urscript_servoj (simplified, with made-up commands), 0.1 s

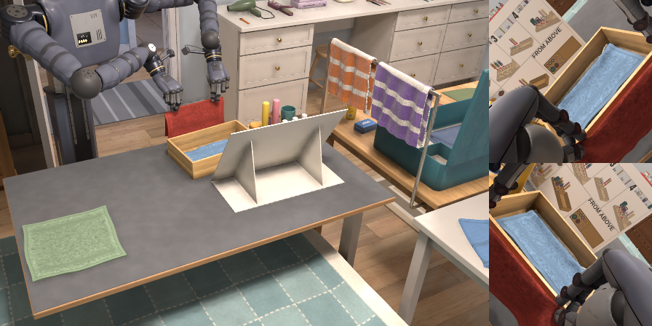R joints 68 -5 -95 104 28 -102 98, 398 149 158, 7 -1 -100, 99 12 7, 0, tips 16 33 124, 23 48 125, 6 44 124, -10 43 56, -22 42 51. L joints 48 88 -72 125 61 -33 19, 432 317 158, 7 -1 -100, -87 49 -6, 0, tips 14 -36 125, 25 -50 126, 8 -52 126, -10 -43 56, -22 -42 51. Torso joints 763. Base. Camera 1757 -912 1004, -58 62 -53, 71 70 3
right: servoj([1.1831, -0.0948, -1.6550, 1.8194, 0.4842, -1.7749, 1.7036])
right: rq_move(255)
right: set_thumb([0.016, 0.033, 0.124])
right: set_index([0.023, 0.048, 0.125])
right: set_middle([0.006, 0.044, 0.124])
right: set_ring([-0.010, 0.043, 0.056])
right: set_little([-0.022, 0.042, 0.051])
left: servoj([0.8436, 1.5344, -1.2504, 2.1859, 1.0601, -0.5730, 0.3285])
left: rq_move(255)
left: set_thumb([0.014, -0.036, 0.125])
left: set_index([0.025, -0.050, 0.126])
left: set_middle([0.008, -0.052, 0.126])
left: set_ring([-0.010, -0.043, 0.056])
left: set_little([-0.022, -0.042, 0.051])
set_torso([0.763])
set_base([0.000, 0.000, 0.0000])

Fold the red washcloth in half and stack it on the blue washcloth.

right: servoj([1.1841, -0.0892, -1.6620, 1.8116, 0.4720, -1.7642, 1.6992])
right: set_thumb([0.019, 0.063, 0.111])
right: set_index([0.019, 0.033, 0.118])
right: set_middle([0.004, 0.032, 0.117])
right: set_little([-0.021, 0.042, 0.051])
left: servoj([0.8429, 1.5225, -1.2495, 2.1702, 1.0660, -0.5648, 0.3213])
left: set_thumb([0.019, -0.071, 0.109])
left: set_index([0.018, -0.032, 0.117])
left: set_middle([0.004, -0.036, 0.116])
left: set_little([-0.021, -0.041, 0.051])
set_base([0.000, 0.000, 0.0001])
